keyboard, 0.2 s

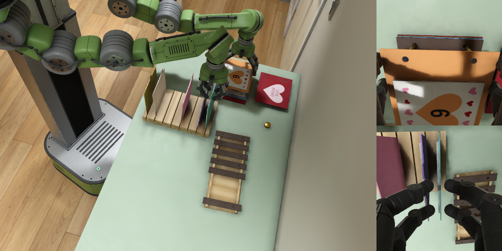R 141 1021 758, 4 100 -1, 96 -4 -27, 12, tips 18 -14 147, 18 14 146, -18 14 146, -18 -14 147. L 278 1156 1005, 0 100 0, 96 0 -27, 126, tips 18 75 145, 18 -74 146, -18 -74 146, -18 74 146. Base. Camera 1219, 5 85 52, 100 -6 0

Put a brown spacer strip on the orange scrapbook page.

R> d2 f18 L> d1 f7 w3 x8
